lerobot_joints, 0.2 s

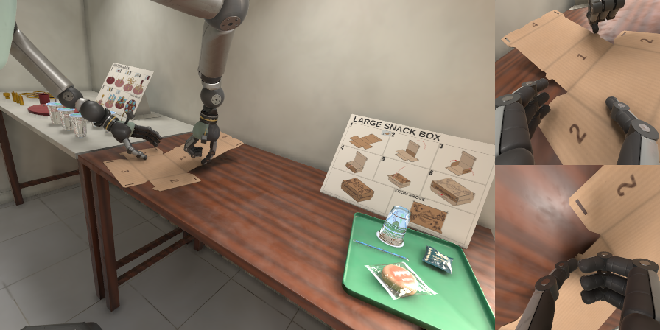R joints 90 11 -125 69 -49 15 21, 611 -68 45, 2 14 -99, -67 73 9, 1, tips 0 -8 149, 23 11 108, 0 11 108, -23 11 108. L joints 63 55 -118 97 15 3 134, 554 154 33, 53 -69 -50, -85 -43 -30, 89, tips 0 54 145, 23 -52 147, 0 -52 147, -23 -52 147. Torso joints 798. Base. Camera -26 -660 400, 78 49 -38, 57 -81 13
{"right_j1.pos": 90.1, "right_j2.pos": 11.2, "right_j3.pos": -125.0, "right_j4.pos": 68.7, "right_j5.pos": -49.1, "right_j6.pos": 14.8, "right_j7.pos": 20.7, "right_grip.pos": 1, "right_thumb_x.pos": 0.0, "right_thumb_y.pos": -7.6, "right_thumb_z.pos": 148.9, "right_index_x.pos": 23.0, "right_index_y.pos": 11.0, "right_index_z.pos": 108.4, "right_middle_x.pos": 0.0, "right_middle_y.pos": 11.5, "right_middle_z.pos": 108.1, "right_ring_x.pos": -23.0, "right_ring_y.pos": 11.0, "right_ring_z.pos": 108.4, "left_j1.pos": 63.4, "left_j2.pos": 55.5, "left_j3.pos": -117.7, "left_j4.pos": 96.5, "left_j5.pos": 14.9, "left_j6.pos": 3.5, "left_j7.pos": 134.4, "left_grip.pos": 71, "left_thumb_x.pos": 0.0, "left_thumb_y.pos": 54.4, "left_thumb_z.pos": 144.7, "left_index_x.pos": 23.0, "left_index_y.pos": -52.5, "left_index_z.pos": 146.9, "left_middle_x.pos": 0.0, "left_middle_y.pos": -52.5, "left_middle_z.pos": 146.9, "left_ring_x.pos": -23.0, "left_ring_y.pos": -52.5, "left_ring_z.pos": 146.9, "t1.pos": 797.8, "forward.pos": 0.0, "left.pos": 0.0, "turn_left.pos": 0.0}

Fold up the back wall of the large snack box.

{"right_j1.pos": 90.7, "right_j2.pos": 11.7, "right_j3.pos": -124.3, "right_j4.pos": 70.4, "right_j5.pos": -49.4, "right_j6.pos": 14.8, "right_j7.pos": 21.2, "right_grip.pos": 0, "right_thumb_x.pos": 0.0, "right_thumb_y.pos": 12.4, "right_thumb_z.pos": 137.9, "right_index_x.pos": 23.0, "right_index_y.pos": 11.0, "right_index_z.pos": 108.7, "right_middle_x.pos": 0.0, "right_middle_y.pos": 11.7, "right_middle_z.pos": 108.3, "right_ring_x.pos": -23.0, "right_ring_y.pos": 11.0, "right_ring_z.pos": 108.7, "left_j1.pos": 62.5, "left_j2.pos": 54.9, "left_j3.pos": -118.0, "left_j4.pos": 96.2, "left_j5.pos": 16.0, "left_j6.pos": 1.9, "left_j7.pos": 132.7, "left_grip.pos": 76, "left_thumb_x.pos": 0.0, "left_thumb_y.pos": 61.5, "left_thumb_z.pos": 144.1, "left_index_x.pos": 23.0, "left_index_y.pos": -52.8, "left_index_z.pos": 146.9, "left_middle_x.pos": 0.0, "left_middle_y.pos": -52.8, "left_middle_z.pos": 146.9, "left_ring_x.pos": -23.0, "left_ring_y.pos": -52.8, "left_ring_z.pos": 146.9, "t1.pos": 797.2, "forward.pos": -0.1, "left.pos": -0.1, "turn_left.pos": 0.0}
